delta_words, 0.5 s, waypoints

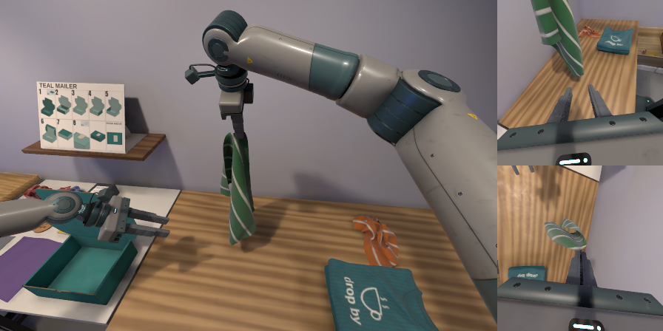R -26 264 523, 5 92 38, 8 -38 92, 2. L -272 536 392, 72 65 26, 35 -1 -94, 41. Base. Head 8 36. Camera 1673, 0 59 81, 100 0 0

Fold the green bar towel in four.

R right 6 up 1 near 4 cw 6 tipleft 2 close 1 L right 7 down 3 near 2 ccw 1 tipright 1 B500500500
